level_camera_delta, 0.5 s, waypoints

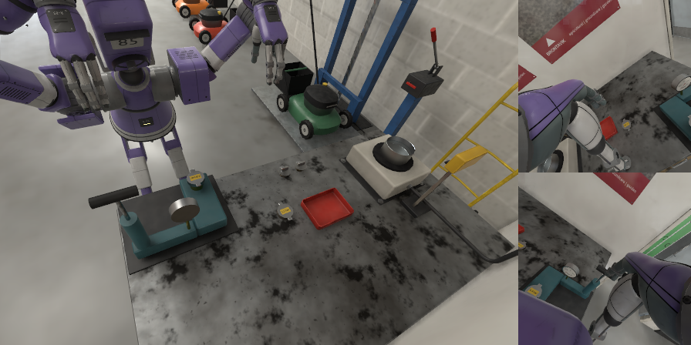R -308 308 471, -2 100 6, 45 6 -89, 96, tips 15 -12 123, 21 106 124, 4 106 125, -13 107 122. L 43 305 612, 0 100 0, -43 0 90, 96, tips 15 10 124, 24 -100 125, 6 -103 125, -10 -40 66. Camera 753, 8 76 65, 99 -10 0

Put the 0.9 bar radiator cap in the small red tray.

R500500500 L454559475500534500478t500485501i500511500m500513500r500500500
